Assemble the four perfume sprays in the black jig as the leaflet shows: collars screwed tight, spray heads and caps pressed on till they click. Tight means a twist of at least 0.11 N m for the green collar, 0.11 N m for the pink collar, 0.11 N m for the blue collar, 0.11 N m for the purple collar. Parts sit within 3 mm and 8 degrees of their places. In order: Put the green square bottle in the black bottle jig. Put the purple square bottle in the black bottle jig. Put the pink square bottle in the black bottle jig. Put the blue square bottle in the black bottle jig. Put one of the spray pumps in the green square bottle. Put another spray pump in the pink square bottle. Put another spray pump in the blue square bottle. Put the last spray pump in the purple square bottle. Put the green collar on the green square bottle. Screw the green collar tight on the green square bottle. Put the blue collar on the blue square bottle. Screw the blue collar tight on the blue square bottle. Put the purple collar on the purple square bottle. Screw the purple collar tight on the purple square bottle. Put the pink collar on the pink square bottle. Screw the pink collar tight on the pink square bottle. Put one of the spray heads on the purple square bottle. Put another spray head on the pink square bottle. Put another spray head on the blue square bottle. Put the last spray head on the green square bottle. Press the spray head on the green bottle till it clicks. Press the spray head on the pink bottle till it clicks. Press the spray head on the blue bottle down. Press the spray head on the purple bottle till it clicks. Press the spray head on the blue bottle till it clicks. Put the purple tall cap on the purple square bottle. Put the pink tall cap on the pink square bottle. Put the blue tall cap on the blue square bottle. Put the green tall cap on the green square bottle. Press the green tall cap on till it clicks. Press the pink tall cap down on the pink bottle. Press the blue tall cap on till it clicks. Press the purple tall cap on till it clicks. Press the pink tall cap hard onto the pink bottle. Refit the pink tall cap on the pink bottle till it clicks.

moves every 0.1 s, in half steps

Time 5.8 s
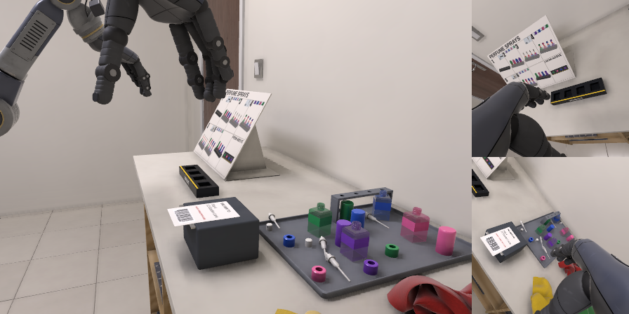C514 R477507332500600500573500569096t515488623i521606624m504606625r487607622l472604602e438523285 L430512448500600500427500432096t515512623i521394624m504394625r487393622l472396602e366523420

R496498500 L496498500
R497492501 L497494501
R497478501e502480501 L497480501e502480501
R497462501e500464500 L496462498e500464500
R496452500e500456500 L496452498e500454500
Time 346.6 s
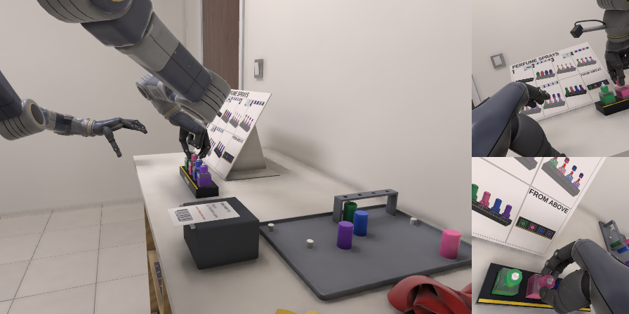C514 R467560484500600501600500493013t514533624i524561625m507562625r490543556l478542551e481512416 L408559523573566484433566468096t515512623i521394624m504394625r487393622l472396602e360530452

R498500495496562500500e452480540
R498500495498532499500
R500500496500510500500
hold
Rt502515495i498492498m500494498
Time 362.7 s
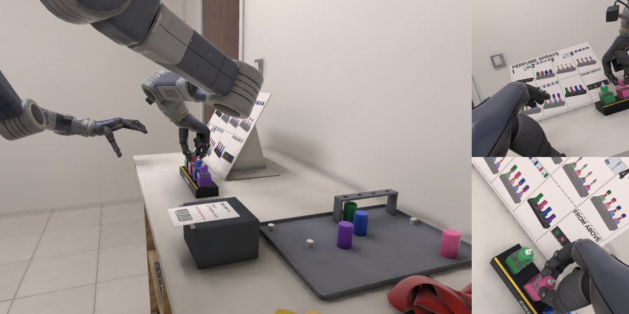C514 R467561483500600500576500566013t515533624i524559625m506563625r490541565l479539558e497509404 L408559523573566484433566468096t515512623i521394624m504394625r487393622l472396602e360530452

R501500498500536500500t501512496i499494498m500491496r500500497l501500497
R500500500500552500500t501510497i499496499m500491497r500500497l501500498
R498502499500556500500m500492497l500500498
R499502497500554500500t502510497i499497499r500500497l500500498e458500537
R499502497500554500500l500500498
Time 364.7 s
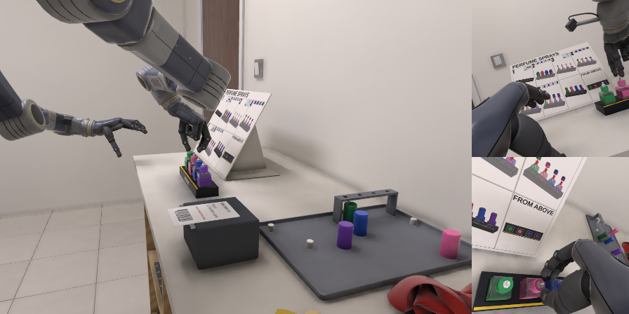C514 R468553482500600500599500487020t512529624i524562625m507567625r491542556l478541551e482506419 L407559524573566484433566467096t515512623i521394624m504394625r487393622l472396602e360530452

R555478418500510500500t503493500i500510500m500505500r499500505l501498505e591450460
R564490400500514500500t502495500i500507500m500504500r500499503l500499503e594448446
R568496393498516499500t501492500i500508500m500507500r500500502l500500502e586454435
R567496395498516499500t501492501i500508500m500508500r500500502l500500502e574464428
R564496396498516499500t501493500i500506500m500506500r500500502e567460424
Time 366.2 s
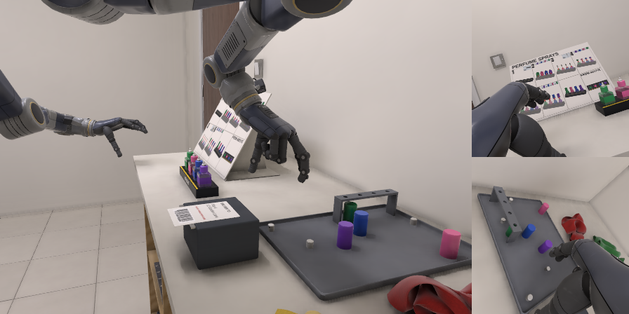C514 R521549401504600498582496443096t515489623i523604625m507605626r490541566l479539559e521470351 L408559523573566484433566468096t515512623i521394624m504394625r487393622l472396602e360530452

R560516403498514499500e479480412
R549532420498512499500
R533552445499508497500
R519562469499506497500
R507556486498504499500
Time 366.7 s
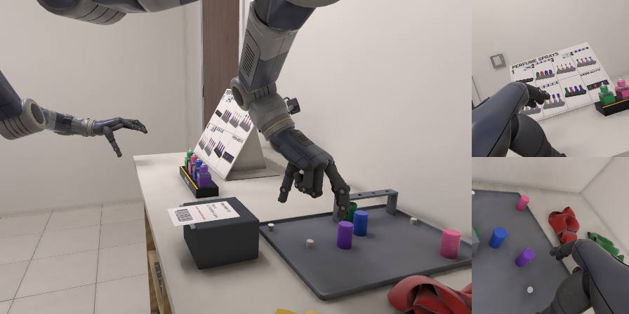C514 R533560383504600497576495436096t515488623i524606624m507606625r490541566l479539559e517472336 L408559523573566484433566468096t515512623i521394624m504394625r487393622l472396602e360530452

R500534496
R498512499
hold
hold
hold
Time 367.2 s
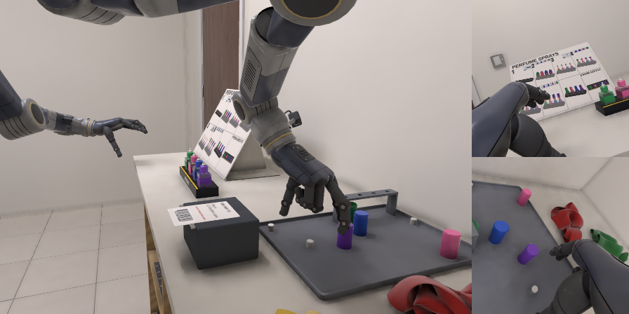C514 R534565382504600496576494435096t515488623i524606624m507606625r490541566l479539559e518475336 L408559523573566484433566468096t515512623i521394624m504394625r487393622l472396602e360530452

hold
hold
R497498501500502500500
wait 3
Rm499498500
Ri497500500m498481498
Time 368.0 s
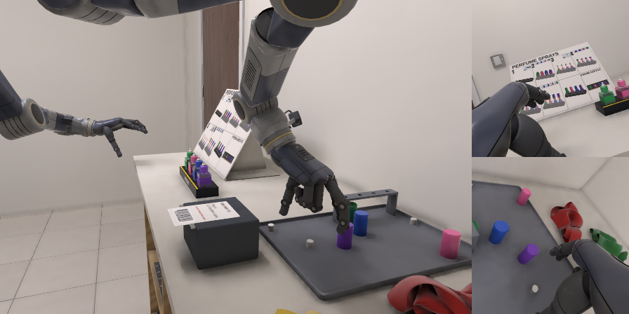C514 R533565382504600496575494435096t515488623i523606624m506605625r490541566l479539559e518475337 L408559523573566484433566468096t515512623i521394624m504394625r487393622l472396602e360530452

Ri494500500m498452484
Ri493500499m500444459
Rm501462454
Ri497500500
hold
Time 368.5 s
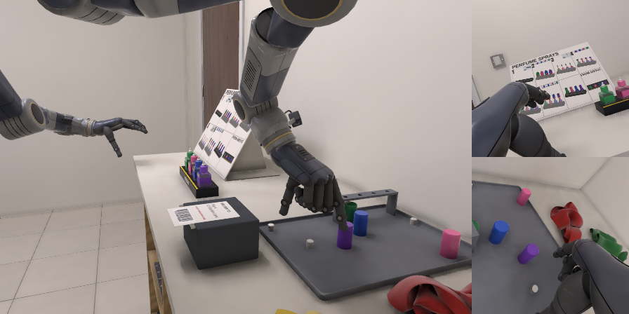C514 R533565382504600496575494435072t515488623i515606623m506544577r490541566l479539559e518475337 L408559523573566484433566468096t515512623i521394624m504394625r487393622l472396602e360530452

Rm501499496
Rt500503501
R496498498t500514502i500491502
R496500495501500498500t500517502i500489502
Rt500513500i500488501e496516491
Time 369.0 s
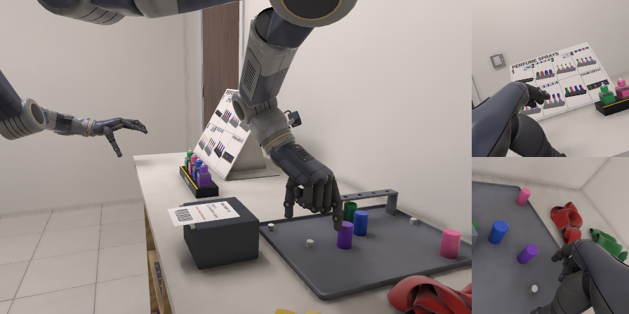C514 R533565382505600496575494435052t515502625i515596626m507543574r490541566l479539559e518475336 L408559523573566484433566468096t515512623i521394624m504394625r487393622l472396602e360530452

Rt500509500i500489500
Rt500510500i500490500e496516491
Rt500514500i500489500
Ri500489500
Rt500509500i500489500
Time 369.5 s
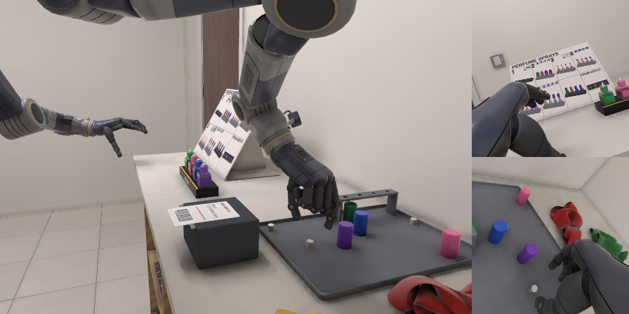C514 R533565382505600496575494435027t515519625i515578626m507543574r490541566l479539559e517478334 L408559523573566484433566468096t515512623i521394624m504394625r487393622l472396602e360530452

Rt500508500i500488500
Rt500502500i500494500
Rt501511497i501486497m500500498r500500499l500500499
Rt500503500i500496500m500501500r500499500l500500501
Rt500510498i501490498m499500500r500500499l500501500
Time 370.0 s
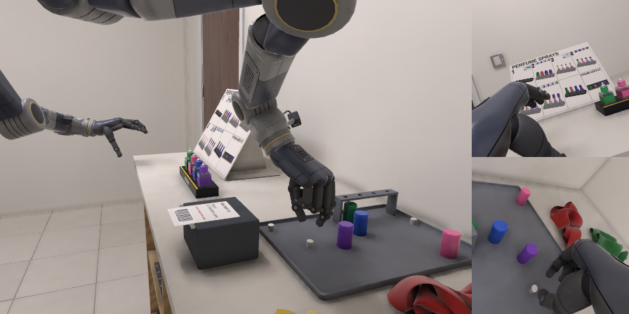C514 R533565382505600496575494435010t515528624i515564625m507544574r490540566l479539559e517478334 L408559523573566484433566468096t515512623i521394624m504394625r487393622l472396602e360530452

Rt499496501i499503501r500500501l500500501
R498510499t500504499i500496499
R498526499t500497501i499504501
R498536499
R499538497
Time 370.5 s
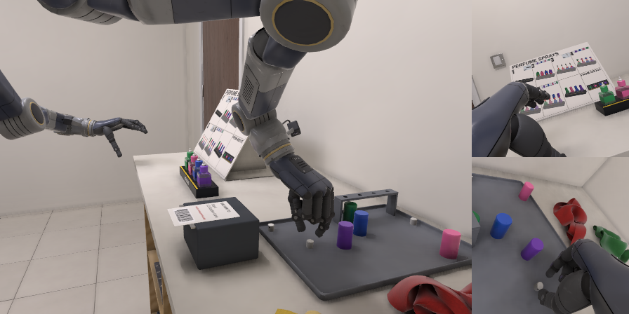C514 R533571382505600496575494435010t515528624i515564625m506543574r490540566l479539560e517482335 L408559523573566484433566468096t515512623i521394624m504394625r487393622l472396602e360530452

R499534497e495536502
R498526499e492536498
R498516499e494524495
hold
hold
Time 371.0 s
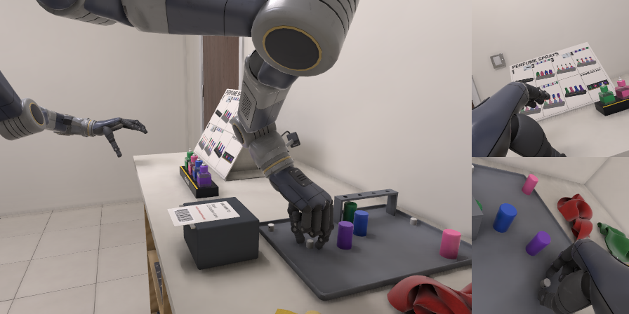C514 R533576382505600496575494435011t515528624i515565625m506543574r490540566l479539560e515488334 L408559523573566484433566468096t515512623i521394624m504394625r487393622l472396602e360530452

Rt500501500i500499500
Rt500505500i500496500
Ri500495500
Rt500505500i500495500
Rt500506500i500495500
Rt500506500i500495500
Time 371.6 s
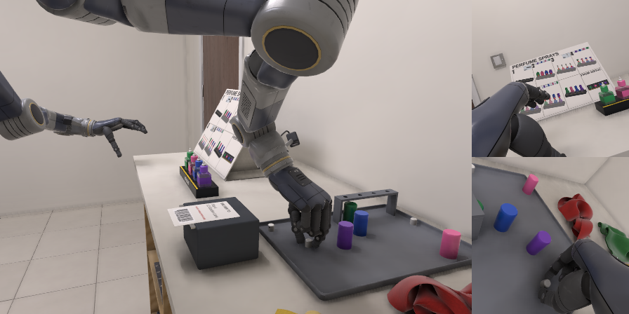C514 R533576382505600497575494435006t515530625i516559626m506543574r490540566l479539560e515488334 L408559523573566484433566467096t515512623i521394624m504394625r487393622l472396602e360530452

Rt501507499i501495500
Rt501509499i501494500
Rt501508498i501496499
Rt501512497i501492497m501500498r500500498l500500498
Rt501513496i501491496m501500497r500500497l501500497
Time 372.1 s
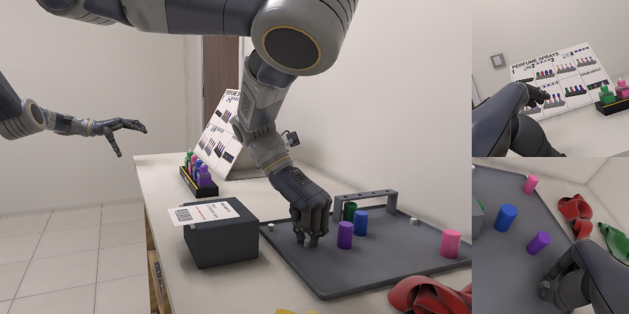C514 R533576382505600497575494435002t515531626i516554626m506543573r490540566l479539560e515488334 L408559523573566484433566468096t515512623i521394624m504394625r487393622l472396602e360530452

Ri501493496m500500497
Ri501494497m500500497r500500497l501501497
Rm500500497r500500497
hold
Rm500500497r500500497l500500498
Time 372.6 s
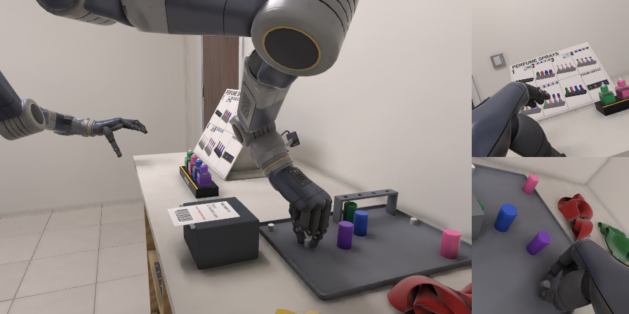C514 R533576382505600497575494435002t515532625i516555626m506543568r490540561l479540555e515488334 L408559523573566484433566468096t515512623i521394624m504394625r487393622l472396602e360530452

hold
Rm500500497r500500497l500500498
R497484501498498499500
R491456509498496499500m500500497r499501498l500501498
R475434530500488500500
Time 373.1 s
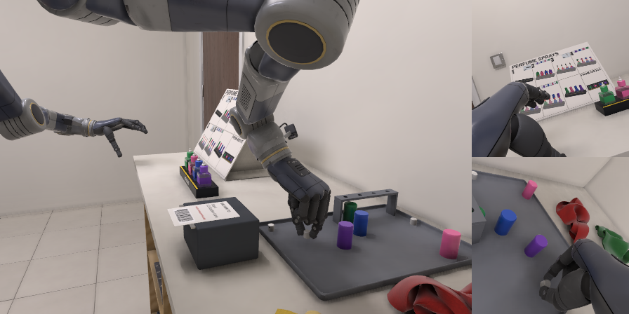C514 R532570384505600496577494436001t514534625i516556626m506544564r490541557l479540552e515486334 L408559523573566484433566468096t515512623i521394624m504394625r487393622l472396602e360530452

R459426553500476500500t502510497i502490496m500501498e516468529
R444432572500466500500r500501499l500501499e522470552
R436440584500458500500e522480566
R430450590500452500500e521486572
R429458592500446500500m500501500r500502499e516488581
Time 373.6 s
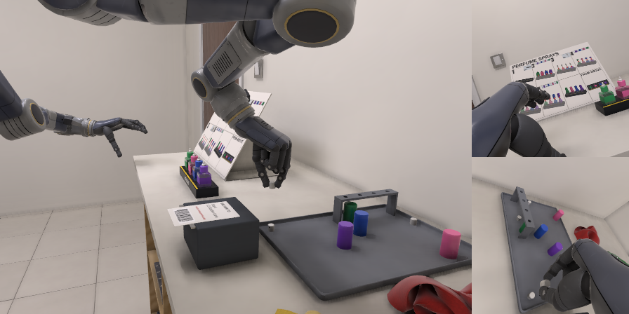C514 R516553405506600498595494469002t515533625i516556626m506545563r490542556l478542551e520480348 L408559523573566484433566468096t515512623i521394624m504394625r487393622l472396602e360530452

R426466592500444500500e513486586
R426476594500444500500e508488592
R425484596500444500500e501496593
R426490597500444500500e494500589
R426494597502446501500e486500587
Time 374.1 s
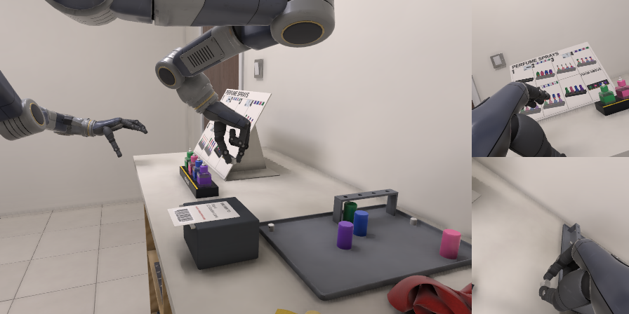C514 R496548432507600501597494522002t515534625i516556626m507545563r490543556l478542551e521478372 L408559523573566484433566468096t515512623i521394624m504394625r487393622l472396602e360530452

R427496595502452501500e482498586
R432500586502460501500e479500579
R439502577502468501500e473504572
R452506561500478500500
R466514543500486500500
